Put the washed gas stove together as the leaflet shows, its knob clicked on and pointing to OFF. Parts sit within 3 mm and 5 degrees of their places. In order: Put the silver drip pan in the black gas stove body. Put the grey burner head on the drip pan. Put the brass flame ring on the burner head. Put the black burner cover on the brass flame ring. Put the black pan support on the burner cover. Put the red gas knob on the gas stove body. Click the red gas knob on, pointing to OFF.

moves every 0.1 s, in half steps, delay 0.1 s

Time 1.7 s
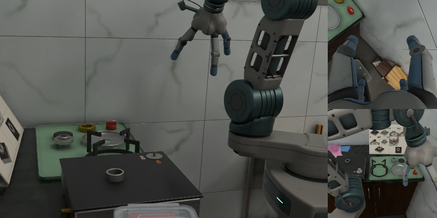C515 R532542592489589545593492537161t500407658i593500658m500593658r407500658e570498500

Rr504500501
Rt500504500r515500505
Rt500503500m500499500r515500505
Rm500498500r515500504
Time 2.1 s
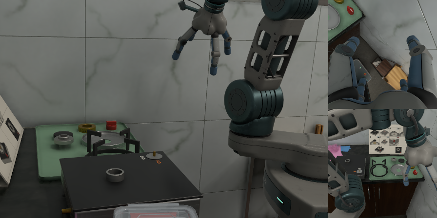C515 R532542592489589545593492537161t500412658i593500658m500594657r417500661e570498500

Rr515500503
Rm500498500r515500503
Rm500497500r515500502
Rm500496501r515500502
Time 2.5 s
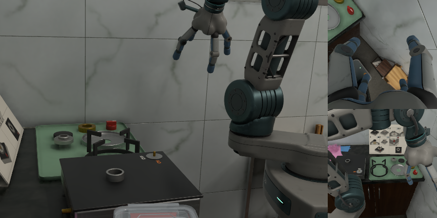C515 R532542592489589545593492537159t500413658i593500658m500591657r433500664e570498500

Rr515500501
Rm500498500r515500500
Rr515500500
R498500499r515500499
